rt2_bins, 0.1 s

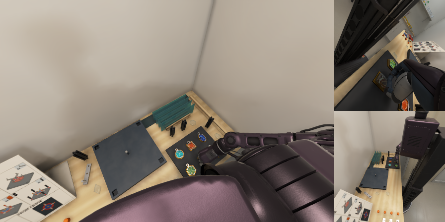R 186 -234 879, 16 5 -99, -27 96 1, 0, tips 14 34 88, 17 42 89, 5 38 52, -8 35 48, -18 35 43. Base. Camera 112 -22 1554, 50 -17 -85, -33 -95 0

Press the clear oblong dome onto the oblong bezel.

0 128 128 135 128 128 128 255 127 123 132 126 133 133 128 127 130 128 128 128 128 128 128 128 128 128
